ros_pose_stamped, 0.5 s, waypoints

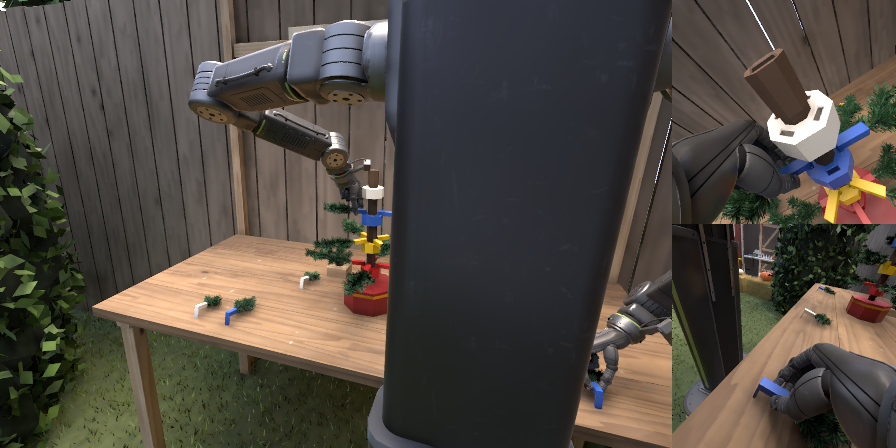R 249 -247 30, -51 -1 -86, -1 100 0, 7, tips 12 30 104, 19 50 105, 5 50 105, -8 34 48, -18 34 44. L 460 312 285, 4 -16 -99, -100 -9 -2, 9, tips 13 -26 105, 21 -47 107, 5 -48 106, -8 -36 47, -18 -35 42. Base. Camera -491 27 541, 90 33 -29, 34 -94 0
right_pose: {position: {x: 0.2490, y: -0.2468, z: 0.0299}, orientation: {x: 0.002, y: -0.965, z: 0.003, w: 0.262}}
right_gripper: {position: 0.0073}
right_thumb: {thumb_x: 0.0125, thumb_y: 0.0302, thumb_z: 0.1042}
right_index: {index_x: 0.0193, index_y: 0.0501, index_z: 0.1050}
right_middle: {middle_x: 0.0046, middle_y: 0.0500, middle_z: 0.1051}
right_ring: {ring_x: -0.0079, ring_y: 0.0344, ring_z: 0.0480}
right_little: {little_x: -0.0178, little_y: 0.0336, little_z: 0.0437}
left_pose: {position: {x: 0.4602, y: 0.3123, z: 0.2849}, orientation: {x: 0.734, y: -0.674, z: 0.068, w: 0.047}}
left_gripper: {position: 0.0089}
left_thumb: {thumb_x: 0.0126, thumb_y: -0.0260, thumb_z: 0.1053}
left_index: {index_x: 0.0215, index_y: -0.0467, index_z: 0.1065}
left_middle: {middle_x: 0.0051, middle_y: -0.0484, middle_z: 0.1057}
left_ring: {ring_x: -0.0082, ring_y: -0.0362, ring_z: 0.0468}
left_little: {little_x: -0.0183, little_y: -0.0352, little_z: 0.0424}
base: {forward: 0.0000, left: 0.0000, turn_left: 0.000}

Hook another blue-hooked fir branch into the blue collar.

right_pose: {position: {x: 0.2787, y: -0.2406, z: 0.0824}, orientation: {x: -0.054, y: -0.964, z: -0.007, w: 0.259}}
right_gripper: {position: 0.0000}
right_thumb: {thumb_x: 0.0140, thumb_y: 0.0447, thumb_z: 0.0989}
right_index: {index_x: 0.0190, index_y: 0.0431, index_z: 0.1025}
right_middle: {middle_x: 0.0044, middle_y: 0.0432, middle_z: 0.1022}
right_ring: {ring_x: -0.0089, ring_y: 0.0355, ring_z: 0.0469}
right_little: {little_x: -0.0178, little_y: 0.0347, little_z: 0.0426}
left_pose: {position: {x: 0.4599, y: 0.3152, z: 0.2913}, orientation: {x: 0.734, y: -0.674, z: 0.067, w: 0.047}}
left_gripper: {position: 0.0283}
left_thumb: {thumb_x: 0.0129, thumb_y: -0.0156, thumb_z: 0.1040}
left_index: {index_x: 0.0209, index_y: -0.0618, index_z: 0.1050}
left_middle: {middle_x: 0.0051, middle_y: -0.0611, middle_z: 0.1052}
left_ring: {ring_x: -0.0082, ring_y: -0.0352, ring_z: 0.0498}
left_little: {little_x: -0.0183, little_y: -0.0342, little_z: 0.0454}
base: {forward: 0.0000, left: -0.0001, turn_left: 0.000}
